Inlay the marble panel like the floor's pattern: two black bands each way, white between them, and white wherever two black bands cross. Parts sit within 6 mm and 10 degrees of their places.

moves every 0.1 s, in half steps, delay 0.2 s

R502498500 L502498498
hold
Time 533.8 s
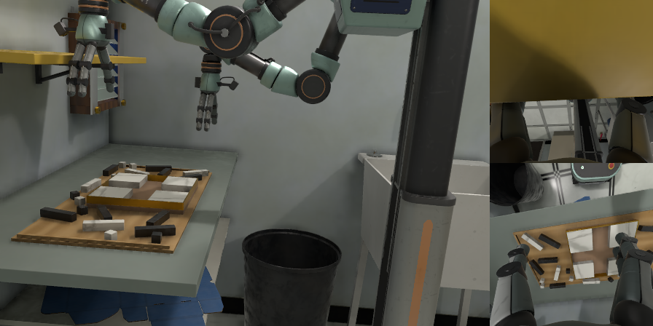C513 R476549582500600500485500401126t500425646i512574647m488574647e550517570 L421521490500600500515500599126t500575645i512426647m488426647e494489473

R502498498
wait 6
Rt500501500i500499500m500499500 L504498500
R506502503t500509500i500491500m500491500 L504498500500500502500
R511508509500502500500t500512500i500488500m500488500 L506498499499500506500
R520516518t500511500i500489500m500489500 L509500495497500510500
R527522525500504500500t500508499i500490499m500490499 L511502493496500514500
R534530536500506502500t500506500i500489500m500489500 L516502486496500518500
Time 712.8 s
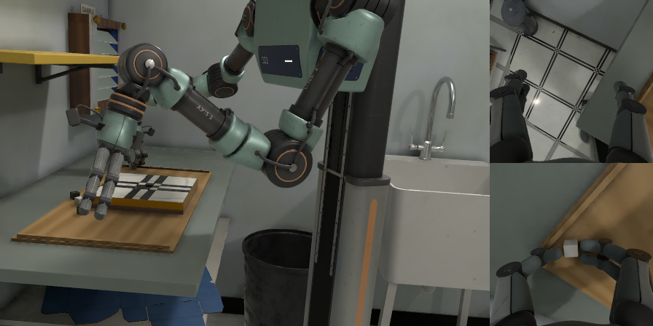C513 R405599638500600500569500427024t500478630i512520630m488520630e482520634 L441561422472592473464516592126t500575645i512426647m488426647e521548463

Ri500495500m500495500
Rt500505499
Rt500503500i500495500m500495500
Rt500503500i500495500m500495500
Rt500499500i500499500m500499500
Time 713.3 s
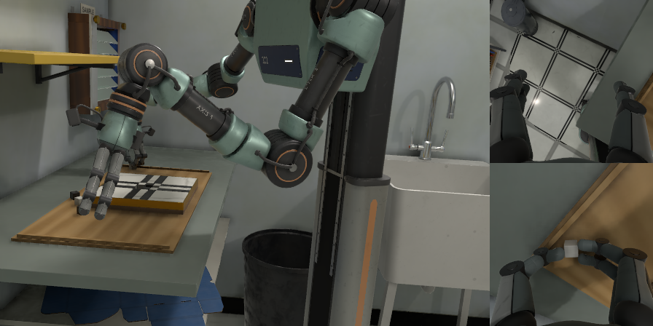C513 R405599638500600500569500427016t500483629i512516630m488516630e482520634 L441561422472592473463516592126t500575645i512426647m488426647e521548463

Rt500501498i500498498m500499498
hold
R502496498t500504498i500497499m500497499
R502486498
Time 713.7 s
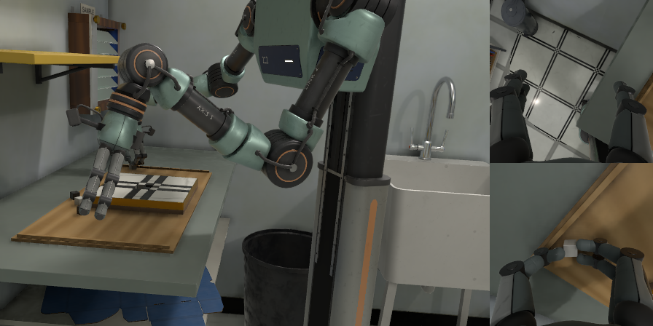C513 R406599638500600500569500427014t500482629i512514631m488514631e482519634 L441561421472592473463516592126t500575645i512426647m488426647e521548463

R502472496t500504499i500496499
R506456487500498500500t500505498m500496499
R512446469498494500500i500495497
R521450442498490500500t500506497i500494497m500495498
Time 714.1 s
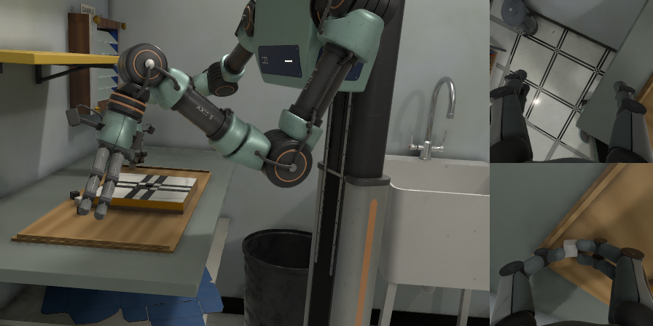C513 R405597638500600501569500427014t500483629i512514631m488514631e483518636 L441561422472592473464516592126t500575645i512426647m488426647e521548463

R527460419500486500500
R531476405500482500500t500507496m500494497
R532488397500476500500
R532496393498470500500
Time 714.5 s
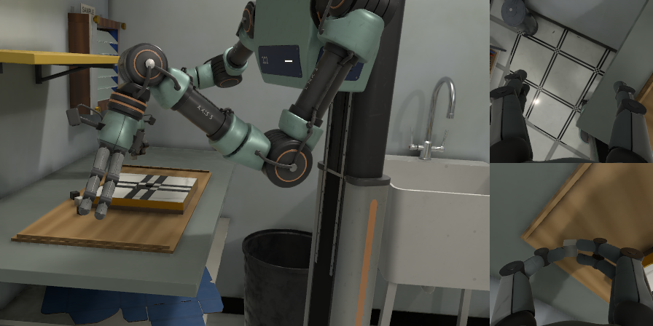C513 R409587626500600500574500432014t500483630i512514631m488514631e485511641 L441561422472592473463516592126t500575645i512426647m488426647e521548463

R532498397498466500500
R532498393500464500500
R532498393500462500500
R532498393500462500500
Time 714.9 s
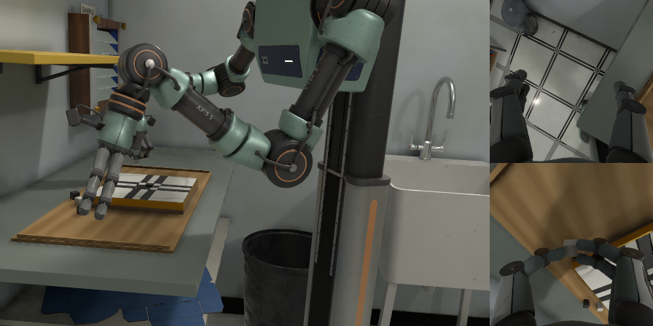C513 R416586604500600500586500450014t500483629i512514631m488514631e488521636 L441561421472592473463516592126t500575645i512426647m488426647e521548463

R532498395500464500500
R532498393500468500500
R532498397500474500500
R531504401500480500500
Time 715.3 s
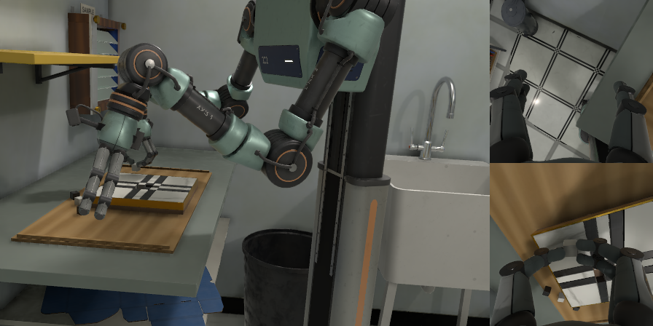C513 R422586581500600500597500476014t500483629i512514631m488514631e492539618 L441561422472592473463516592126t500575645i512426647m488426647e521548463

R530510409500484498500
R522510434500488500500
R513510457500492500500
R508506481
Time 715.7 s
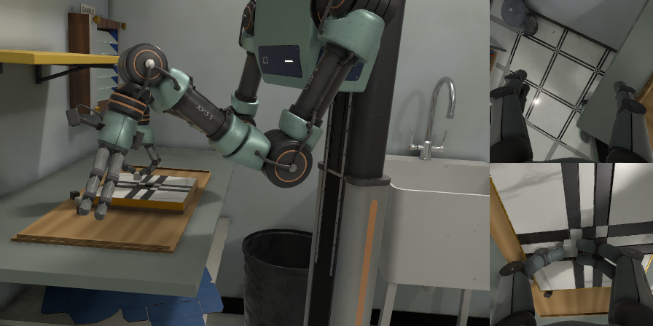C513 R429587559500600500600500492014t500483629i512514631m488514631e498551591 L441561421472592473463516592126t500575645i512426647m488426647e521548463

hold
R502500502
hold
hold
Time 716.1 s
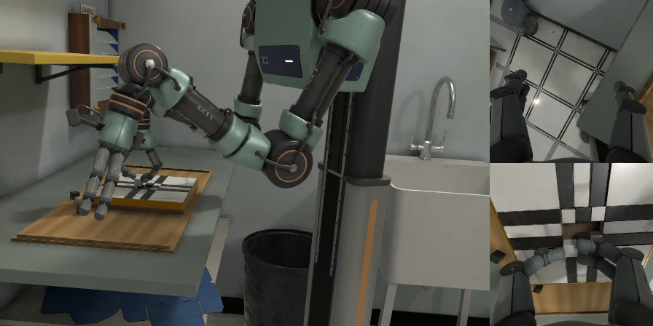C513 R430589554500600500600500496014t500483629i512514631m488514631e501553582 L441561421472592473463516592126t500575645i512426647m488426647e521548463

hold
R502500502t500506497m500495498
R502502502
R502504502t500505498
R502506500i500495497m500496498
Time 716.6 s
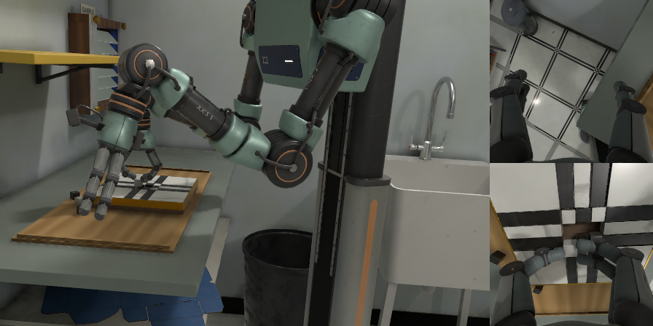C513 R430589554500600500600500495014t500483629i512514631m488514631e501553583 L441561421472592473463516592126t500575645i512426647m488426647e521548463

R502510500
R502514500
R502516498i500496498
R500514496m500497499
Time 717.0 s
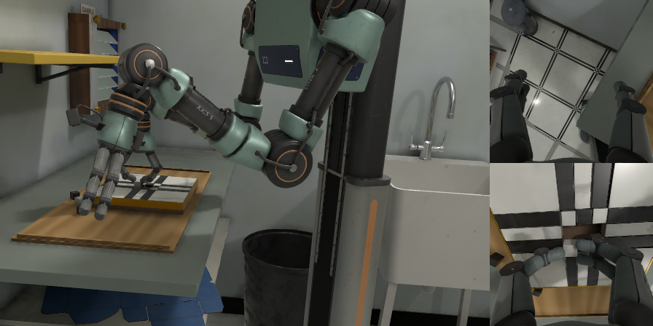C513 R430591554500600500600500495014t500483630i512514631m488514631e501553583 L441561421472592473463516592126t500575645i512426647m488426647e521548463

R500508498
R500504498t500504498i500497498m500498499
Rt500501499i500499499m500499499
Rt500499500i500501500m500501500
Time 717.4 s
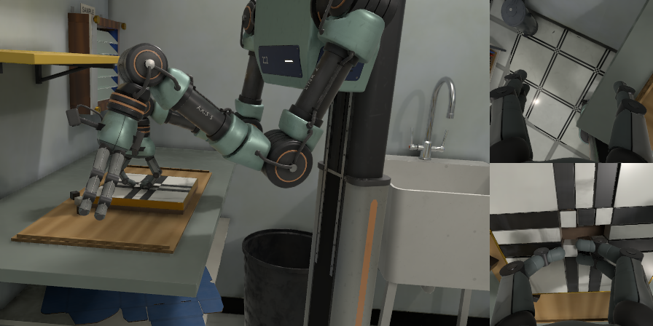C513 R430594554500600500600500495014t500483630i512514631m488514631e502553582 L441561421472592473463516592126t500575645i512426647m488426647e521548463

Rt500497500i500502500m500502500
Rt500496500i500504500m500504500
Rt500495500i500505500m500505500
Rt500496500
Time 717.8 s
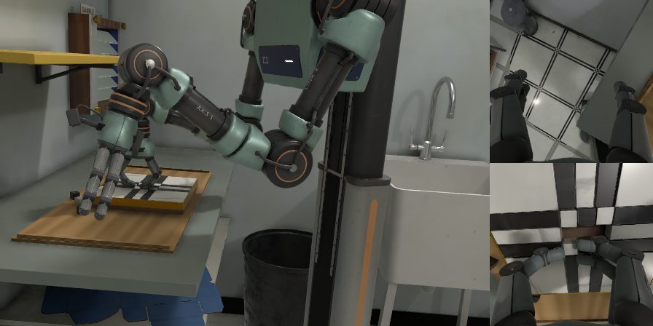C513 R430595553500600500600500495014t500482630i512514631m488514631e502553582 L441561421472592473463516592126t500575645i512426647m488426647e521548463

Rt500497500
hold
Rt500500501i500501500m500501500
Rt500502500
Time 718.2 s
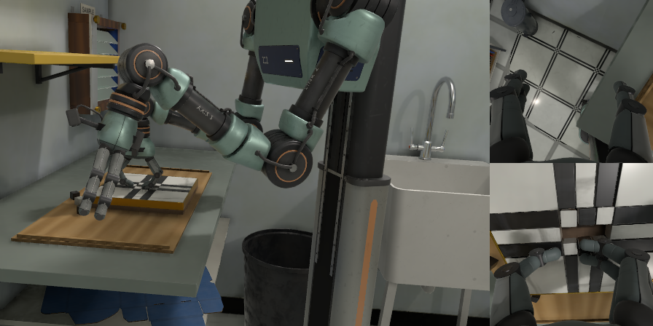C513 R430595553500600500600500495025t500476630i512519631m488519631e502553582 L441561421472592473463516592126t500575645i512426647m488426647e521548463

R498492496500504500500
R493484487500508500500
R479480469500516502500
R465480452500528500500
R451486432500534500500
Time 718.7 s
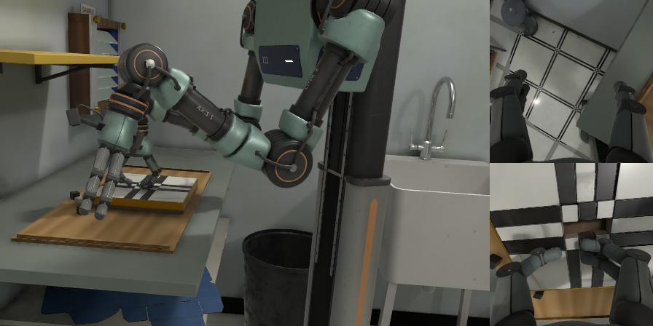C513 R429593551500600500600500491024t500478630i512520631m488520631e501553580 L441561421472592473463516592126t500575645i512426647m488426647e521548463

R441492419500538500500
R439498415500538500500
R439500415500538502500
R444508421500538502500
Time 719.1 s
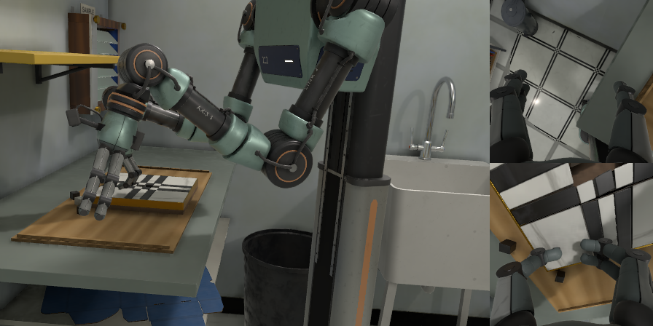C513 R417590536500600500594500465024t500478630i512520631m488520631e491550565 L441561421472592473463516592126t500575645i512426647m488426647e521548463

R453516434500534502500
R465518452500526502500
R479516471500518502500
R491508489
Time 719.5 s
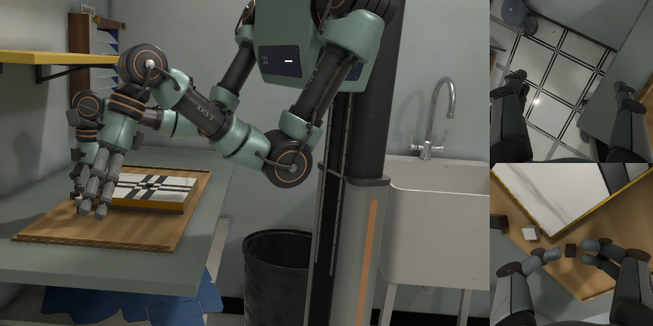C513 R405593520500600500581500442024t500478630i512520631m488520631e480543551 L441561421472592473463516592126t500575645i512426647m488426647e521548463

R500500498498502500500
R502498500498500500500
hold
R502500502
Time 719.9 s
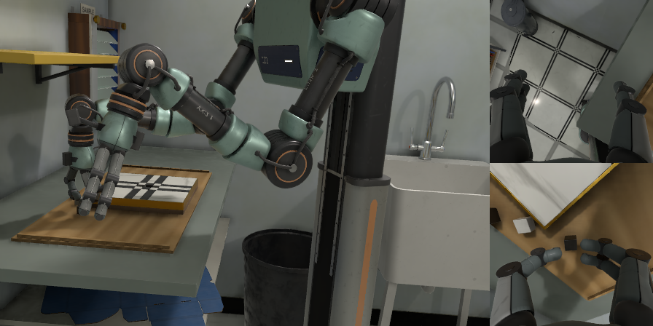C513 R403595517500600500578500437024t500478630i512520631m488520631e476541549 L441561421472592473463516592126t500575645i512426647m488426647e521548463

R502506502
R502514502500498500500
R502518502
R502514500
R504506500
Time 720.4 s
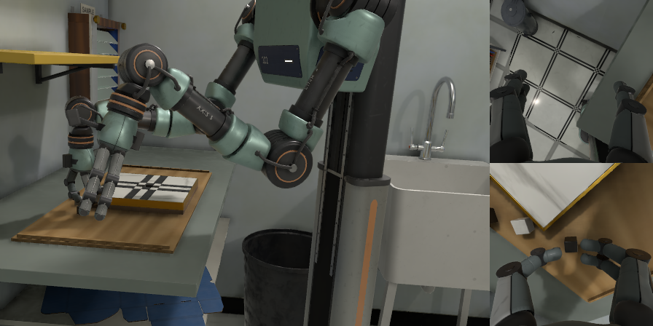C513 R403596517500600500578500437024t500478630i512520631m488520631e476541549 L441561421472592473463516592126t500575645i512426647m488426647e521548463

R502500500
hold
Rt500504500i500495500m500495500
R502498502t500505500
Rt500505500i500495500m500495500
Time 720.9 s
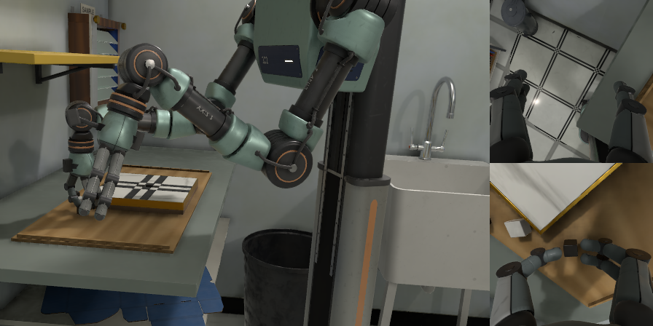C513 R403599517500600500578500438024t500478630i512520631m488520631e476541549 L441561421472592473463516592126t500575645i512426647m488426647e521548463

Rt500504500i500495500m500495500
Rt500498500i500494500m500495500
Rt500500499i500498499m500498499
R502498500t500502497i500498498m500498498
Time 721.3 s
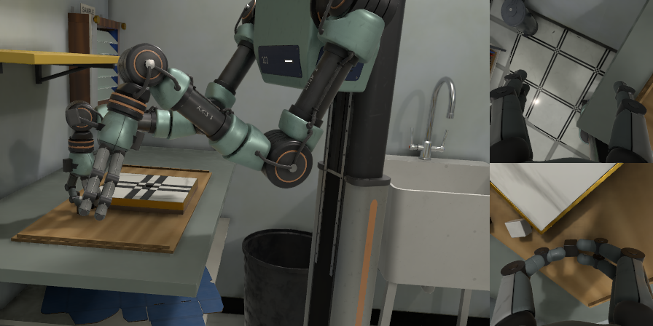C513 R403599517500600500578500438014t500483630i512515632m488515631e476541549 L441561421472592473463516592126t500575645i512426647m488426647e521548463

R502488500t500504497
R502472502t500505498i500497499m500498499
R509458511500496500500m500497499
R517448524500490500500t500505498i500496498m500496498
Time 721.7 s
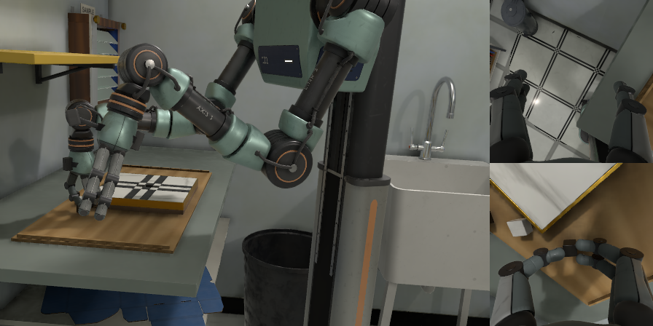C513 R403598517500600500578500438014t500482629i512514631m488514631e476541549 L441561421472592473463516592126t500575645i512426647m488426647e521548463

R533452548500480500500t500505498i500495498m500495498
R547460568500470500500t500506497i500495497
R555478583500466500500
R558492589500464500500t500507496i500494497m500494497
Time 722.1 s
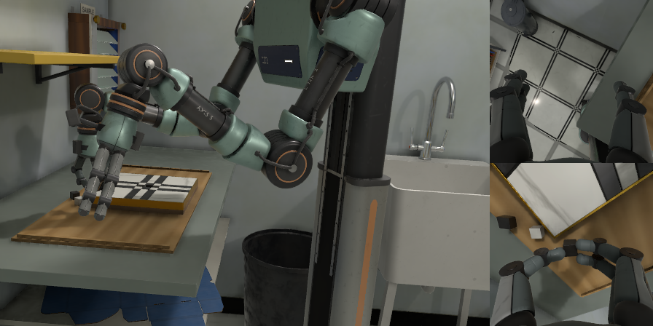C513 R408588525500600500585500447014t500483630i512514631m488514631e480544552 L441561421472592473464516592126t500575645i512426647m488426647e521548463

R562498592500462498500
R562500592502460498500
R557506585502464500500
R550510574500468500500
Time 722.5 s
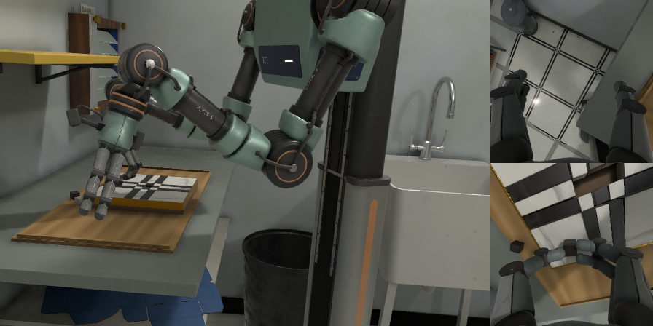C513 R421586544500600500596500472014t500483630i512514631m488514631e491551568 L441561421472592473464516592126t500575645i512426647m488426647e521548463

R536512554500476498500
R522510533500486498500
R511506513500494500500
hold
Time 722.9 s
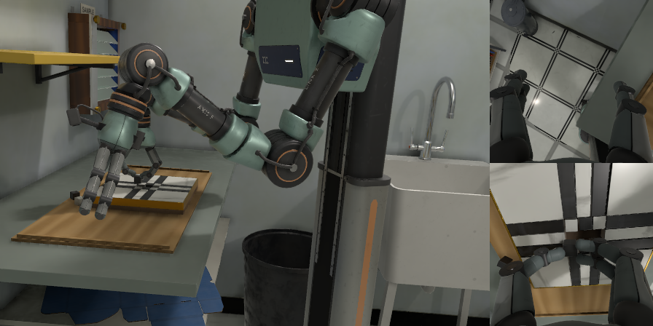C513 R429588557500600500600500493014t500483630i512514631m488514631e499552587 L441561422472592473463516592126t500575645i512426647m488426647e521548463

hold
hold
R502500500
R502502500
R502504500
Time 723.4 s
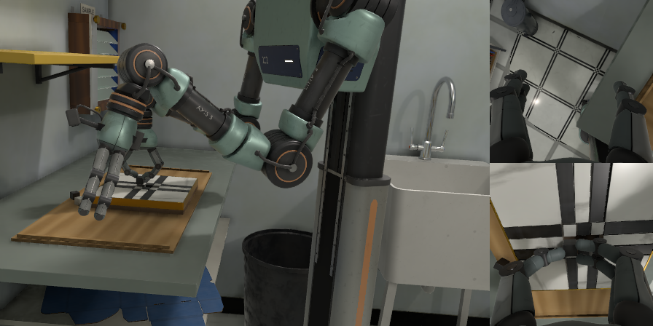C513 R430589559500600500600500495014t500483630i512514631m488514631e501552590 L441561421472592473463516592126t500575645i512426647m488426647e521548463

R502506500
R502510500
R502514500
R502516500
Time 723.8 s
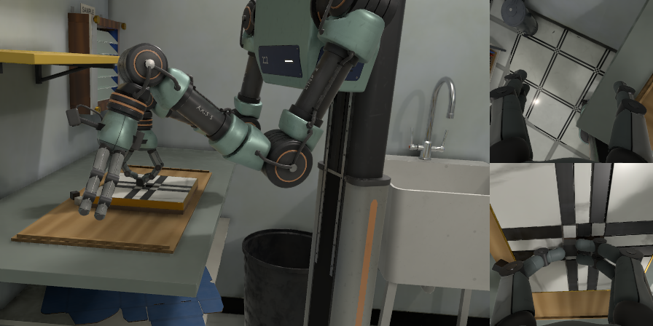C513 R430590559500600500600500495014t500483630i512514631m488514631e501552590 L441561421472592473463516592126t500575645i512426647m488426647e521548463

R502514498
R502508498
hold
hold
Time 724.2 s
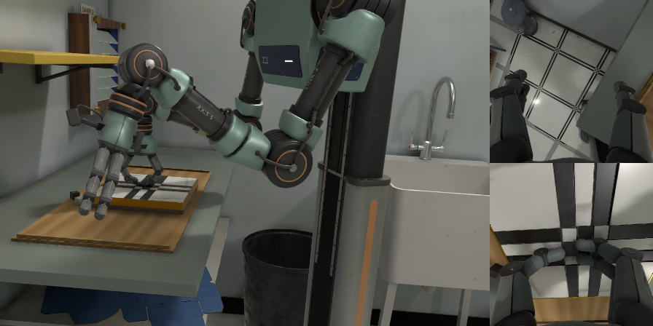C513 R430594559500600500600500495014t500483630i512514631m488514631e502552590 L441561421472592473463516592126t500575645i512426647m488426647e521548463

R506496501
R512496501t500506498m500495498
R520498502i500495497
R524498503t500505498
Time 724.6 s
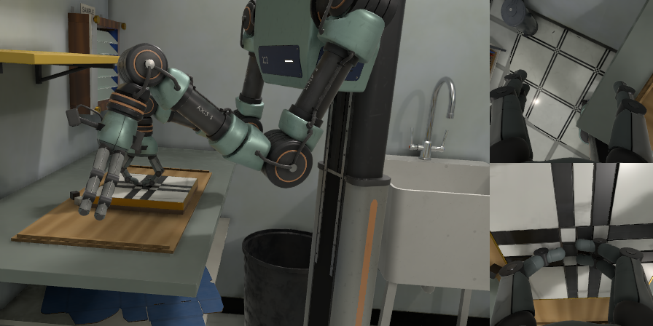C513 R431594559500600500600500495014t500483630i512514631m488514631e503552589 L441561421472592473463516592126t500575645i512426647m488426647e521548463

R528498499m500496498
R530498499i500496498
R528498499
R526500499
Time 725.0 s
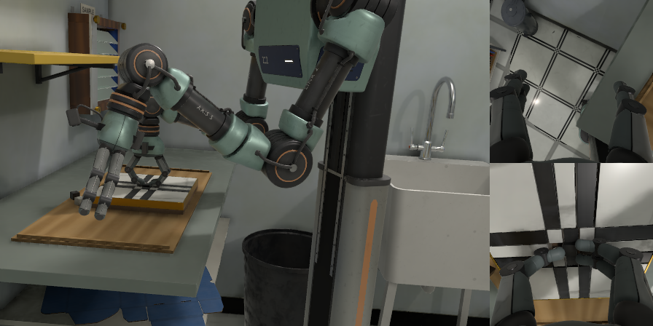C513 R436594559500600500600500495014t500482630i512513631m488513631e507552590 L441561421472592473463516592126t500575645i512426647m488426647e521548463

R520500498
R514500498t500504498i500497499m500497499
R508500499t500501499i500499499m500499499
Rt500499500i500501500m500501500
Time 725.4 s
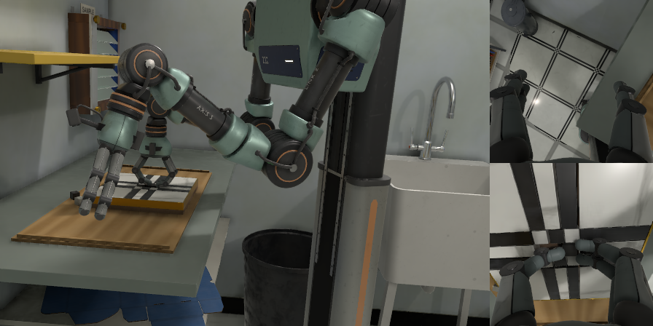C513 R441594559500600500600500495014t500482630i512513631m488513631e512552590 L441561421472592473463516592126t500575645i512426647m488426647e521548463

Rt500498500i500502500m500502500
Rt500496500i500504500m500504500
Ri500506500m500506500
Rt500498499
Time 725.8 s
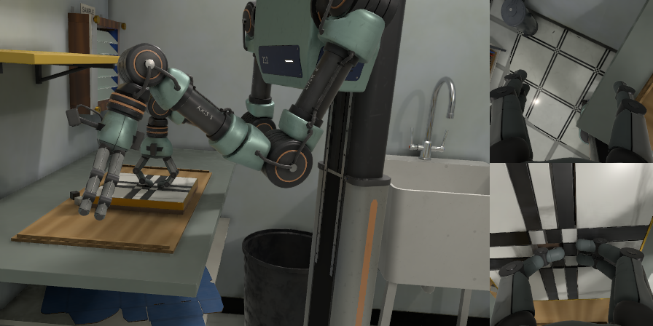C513 R441595559500600500600500495016t500481630i512515631m488515631e513552590 L441561421472592473463516592126t500575645i512426647m488426647e521548463

hold
hold
hold
R502498500500502500500t500498500i500502500m500502500
R502492500
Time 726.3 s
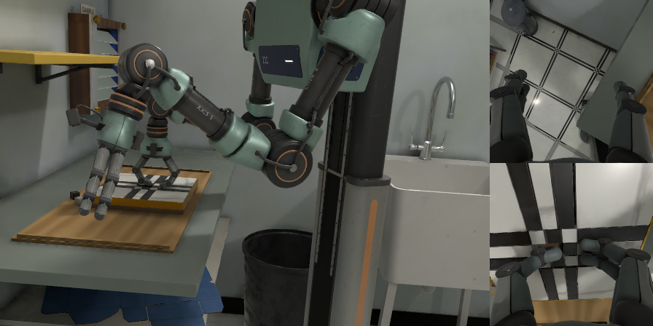C513 R441595559500600500600500495024t500479629i512520631m488520631e513552590 L441561421472592473463516592126t500575645i512426647m488426647e521548463

R500484500500506500500
R496478498500514500500
R492480495500522500500
R491486493500530500500
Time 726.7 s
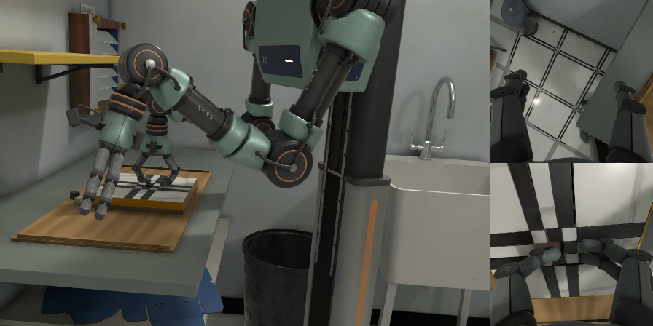C513 R441593559500600500600500491027t500477629i512522631m488522631e512552590 L441561421472592473463516592126t500575645i512426647m488426647e521548463

R487494490500534500500
R481496488500538500500
R477498487500538500500
R474498485500538500500
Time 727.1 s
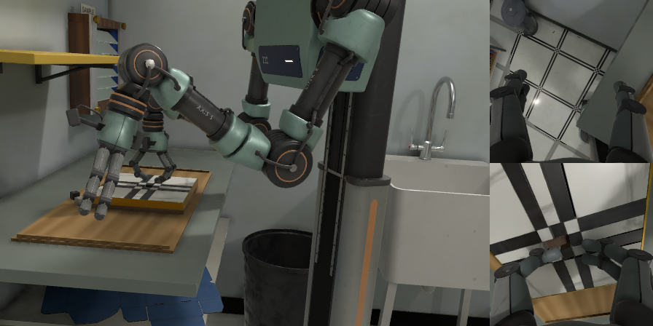C513 R439590557500600500596500472027t500477629i512522631m488522631e509553588 L441561421472592473463516592126t500575645i512426647m488426647e521548463

R472500485500538500500
R466498482500538502500
R462498480500538502500
R458498477500538500500
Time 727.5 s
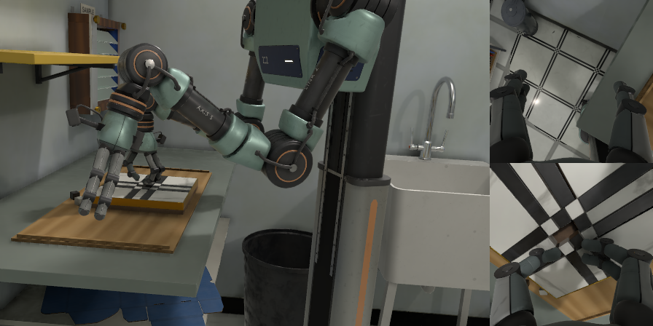C513 R432590554500600500582500443027t500477629i512522631m488522631e503553583 L441561421472592473463516592126t500575645i512426647m488426647e521548463

R454498477500538500500
R451496474500538502500
R451496472500538502500
R449498472500538500500
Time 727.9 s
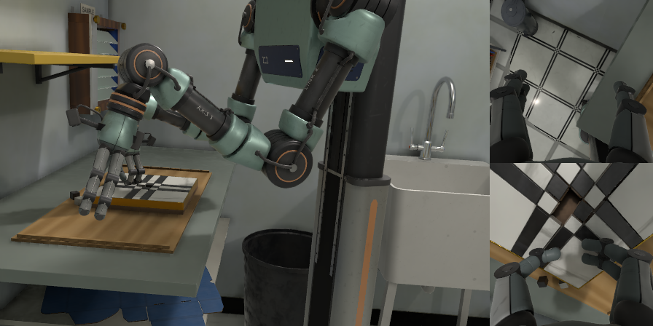C513 R422590549500600500562500421027t500477629i512522631m488522631e495552577 L441561421472592473463516592126t500575645i512426647m488426647e521548463

R451498472500538500500
R455498475500538502500
R456496477500540502500
R462496480500538500500
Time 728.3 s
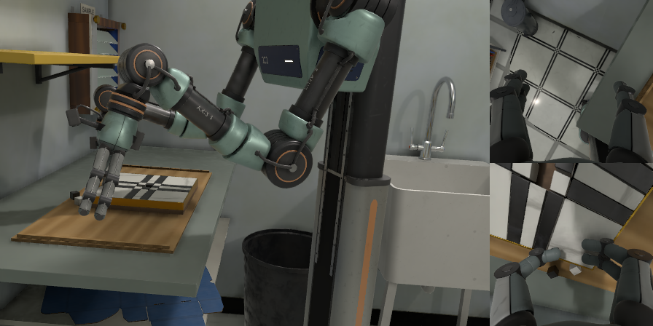C513 R410590542500600500537500407027t500477629i512522631m488522631e485549570 L441561421472592473463516592126t500575645i512426647m488426647e521548463

R466498482500538500500
R472498485500538502500
R476498485500538502500
R479498488498538502500
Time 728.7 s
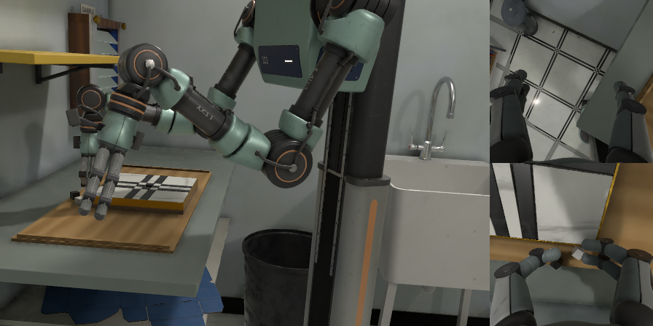C513 R402590538500600500508500400027t500477629i512522631m488522631e477545565 L441561421472592473463516592126t500575645i512426647m488426647e521548463

R481500490498538500500
R485508494500534500500
R489518495500530500500
R494520495500522502500
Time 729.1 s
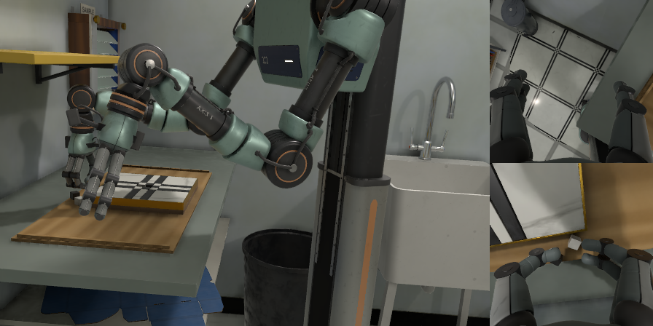C513 R397591535500600500479500402027t500477629i512522631m488522631e472542562 L441561421472592473463516592126t500575645i512426647m488426647e521548463

R498518498500514502500
R502510500
hold
hold
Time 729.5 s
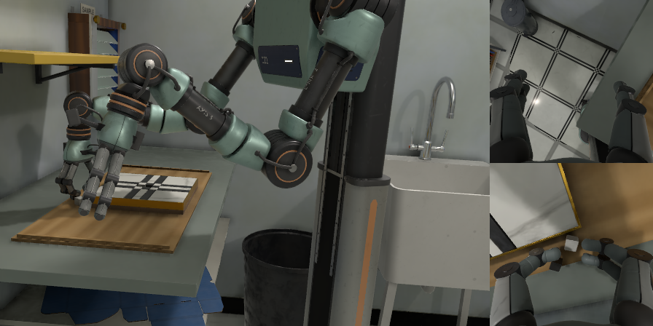C513 R395595534500600500465500406027t500477629i512522631m488522631e471541561 L441561421472592473463516592126t500575645i512426647m488426647e521548463

hold
hold
R502500502
hold
R502498502
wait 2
